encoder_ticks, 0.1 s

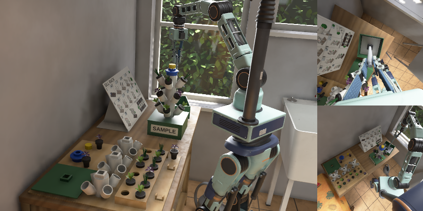R joints -2 34 -12 67 7 79 0, 606 -51 356, 0 0 -100, -17 -99 0, 20. Torso joints 437. Base. Camera -808 1241 790, 72 -59 -36, -62 -78 5
2024,2439,1913,2816,2123,2946,2053,20,437,0,0,2048

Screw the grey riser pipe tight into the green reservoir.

1990,2444,1852,2815,2158,2947,2344,10,437,0,0,2048
